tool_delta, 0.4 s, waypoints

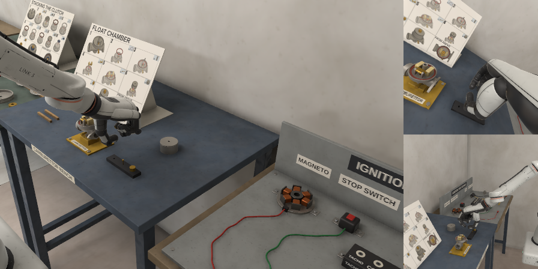R -221 645 1054, 6 98 18, 68 -17 71, 1, tips 24 50 155, 26 83 157, 8 61 105, -14 57 93, -31 56 84. Camera 717, 2 51 86, 100 -4 0

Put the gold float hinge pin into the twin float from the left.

R467482503509490534501t500500500i500500500m500500501r500500500l500500500
